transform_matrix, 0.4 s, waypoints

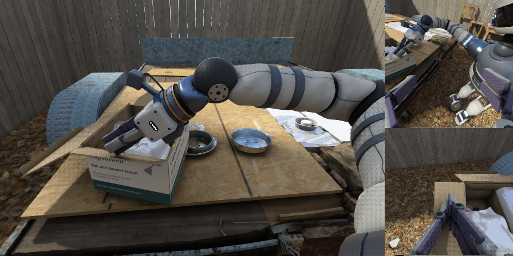R 469 -226 272, 69 44 -57, 54 -84 0, 0. L 331 68 399, -40 -81 -42, -92 36 17, 120. Camera 129 -69 487, 58 -67 -46, -75 -66 0
right matrix: 0.480 0.544 0.688 0.469 0.314 -0.839 0.444 -0.226 0.819 0.003 -0.574 0.272; gripper: 0.000
left matrix: -0.013 -0.915 -0.402 0.331 -0.453 0.364 -0.814 0.068 0.891 0.172 -0.419 0.399; gripper: 0.120

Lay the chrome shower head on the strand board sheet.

right matrix: 0.481 0.550 0.683 0.465 0.314 -0.835 0.451 -0.219 0.818 -0.002 -0.575 0.265
left matrix: -0.013 -0.916 -0.402 0.331 -0.453 0.363 -0.814 0.068 0.891 0.172 -0.419 0.399
